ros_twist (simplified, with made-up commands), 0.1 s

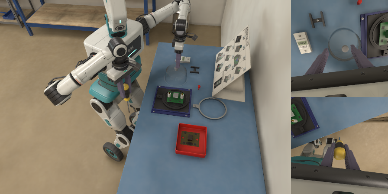R 320 -270 288, 0 1 -100, -11 -99 -1, 29. L 335 228 126, 1 -1 -100, 38 -92 1, 74. Base. Camera 829 -788 1057, -40 53 -75, 82 56 -5

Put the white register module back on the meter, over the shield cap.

right_twist: {linear: {x: 0.000, y: 0.000, z: 0.000}, angular: {x: 0.00, y: 0.00, z: 0.00}}
right_gripper: {position: 0.000}
left_twist: {linear: {x: -0.066, y: 0.235, z: -0.042}, angular: {x: 0.00, y: 0.00, z: 0.00}}
left_gripper: {position: 0.074}
cmd_vel: {linear: {x: 0.000, y: 0.000}, angular: {z: 0.00}}
